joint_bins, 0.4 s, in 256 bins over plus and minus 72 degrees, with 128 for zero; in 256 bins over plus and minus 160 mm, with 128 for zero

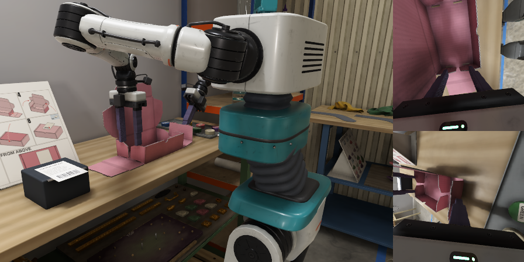R joints 85 56 -102 90 126 -58 15, 478 -182 52, -2 62 -78, 3 -78 -62, 0. L joints 102 28 -111 94 102 -75 -27, 468 120 74, -3 0 -100, -100 -2 3, 66. Torso joints 393. Base. Camera -267 742 361, 57 -78 -26, -80 -59 1

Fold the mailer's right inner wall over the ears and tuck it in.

129 124 130 132 126 131 137 70 128 128 128 128 128 128 128 135 128 128 128 128
